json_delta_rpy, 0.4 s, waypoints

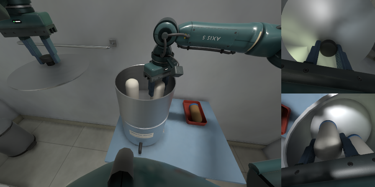R 424 -119 972, 0 0 -100, -44 90 0, 54. L 476 244 1101, 0 -1 -100, 0 100 -1, 35. Base. Camera 112 -11 1252, 73 -9 -68, -13 -99 0

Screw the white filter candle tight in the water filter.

{"right": {"position": {"x": -0.5, "y": 0.3, "z": 0.1}, "rotation": {"roll": 0.0, "pitch": 0.0, "yaw": -53.7}, "grip": 0.43}, "left": {"rotation": {"roll": -0.2, "pitch": 0.7, "yaw": 0.0}, "grip": 0.00}, "base": {"forward": -0.5, "left": 0.3, "turn_left": 0.0}}
